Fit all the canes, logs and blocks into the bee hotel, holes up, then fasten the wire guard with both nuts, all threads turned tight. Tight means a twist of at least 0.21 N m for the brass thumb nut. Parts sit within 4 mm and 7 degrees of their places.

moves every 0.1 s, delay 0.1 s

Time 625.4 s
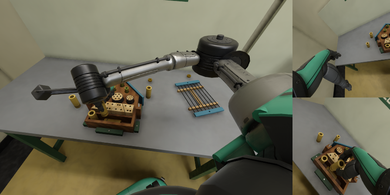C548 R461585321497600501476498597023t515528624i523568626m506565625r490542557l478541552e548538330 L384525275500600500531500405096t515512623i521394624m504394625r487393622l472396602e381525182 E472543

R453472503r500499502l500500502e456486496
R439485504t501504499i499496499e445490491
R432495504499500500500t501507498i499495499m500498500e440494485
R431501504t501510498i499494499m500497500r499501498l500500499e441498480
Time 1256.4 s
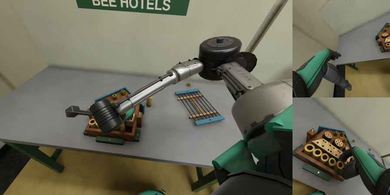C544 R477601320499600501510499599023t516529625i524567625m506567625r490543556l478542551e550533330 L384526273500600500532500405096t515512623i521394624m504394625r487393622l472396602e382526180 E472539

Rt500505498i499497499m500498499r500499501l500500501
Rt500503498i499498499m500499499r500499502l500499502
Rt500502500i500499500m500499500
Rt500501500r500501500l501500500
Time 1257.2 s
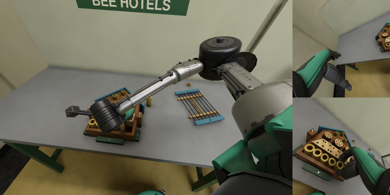C544 R477601320499600502510499599026t516527625i524568625m506568626r490543556l478542551e550533330 L384526273500600500532500405096t515512623i521394624m504394625r487393622l472396602e382526180 E472539

Rt500496500i500503500m500503500r500500501l501500500
Ri500501500m500501500r500498504l501498503
Rr500499503l501498505
Rr500498506l500499504
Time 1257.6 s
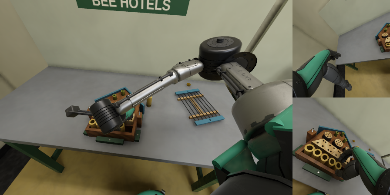C544 R477601320499600502510499599033t515523625i524571626m506571626r490543557l478541552e550533330 L384526273500600500532500405096t515512623i521394624m504394625r487393622l472396602e382526180 E472539

Rr500499504l500500502
Rr499500504l500500502
Rr500500502
Rr500500502l500500502
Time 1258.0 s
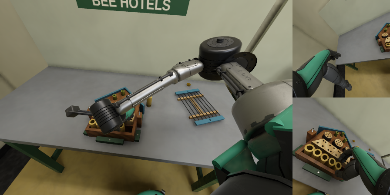C544 R477601320499600502510499599033t515523625i524570625m506571626r490541563l478539557e550533330 L384526273500600500532500405096t515512623i521394624m504394625r487393622l472396602e382526180 E472539

Rr500500502
Rr500500502l500500502
Rr500499501
R500499500l501500501e498495500
R500494500e500494500
R500489500e502494500
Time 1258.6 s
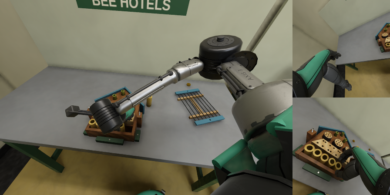C544 R477601320499600502510499599033t515523625i524570625m506571626r490540566l479539559e549532330 L384526273500600500532500405096t515512623i521394624m504394625r487393622l472396602e382526180 E472539

R501488500
R502490503t500498500i500502500m500502500
R510484516500502500500t500495500i500506500m500506500
R520477531500503500500m500505500
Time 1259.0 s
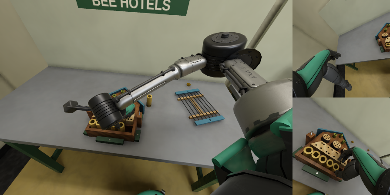C544 R478597321499600502510499599035t515522625i524571626m506572626r490540566l479540559e551530330 L384526273500600500532500405096t515512623i521394624m504394625r487393622l472396602e382526180 E472539

R530480545500505500500
R536490553499506500500e547494489
R538497557499507500500e544497487
R537500557500506500500e537501487
